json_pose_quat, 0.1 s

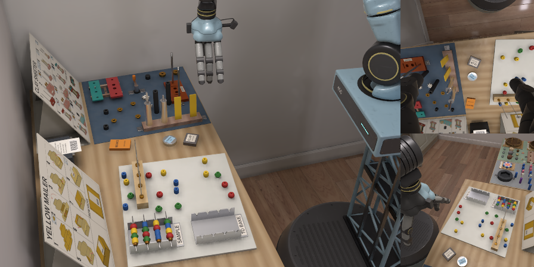R 587 -238 310, 0 0 -100, 4 100 0, 148, tips 0 -87 176, 30 125 157, 0 84 179, -30 125 157. Camera 841 1237 1228, -12 -76 -63, -99 16 0
{"arm": {"position": [0.587, -0.238, 0.310], "rotation": [0.000, -0.018, -1.000, 0.000], "gripper": 0.148, "thumb": [0.000, -0.087, 0.176], "index": [0.030, 0.125, 0.157], "middle": [0.000, 0.084, 0.179], "ring": [-0.030, 0.125, 0.157]}}

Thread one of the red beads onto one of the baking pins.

{"arm": {"position": [0.586, -0.217, 0.296], "rotation": [-0.002, -0.056, -0.998, 0.005], "gripper": 0.131, "thumb": [0.000, -0.078, 0.175], "index": [0.030, 0.124, 0.157], "middle": [0.000, 0.074, 0.178], "ring": [-0.030, 0.124, 0.157]}}
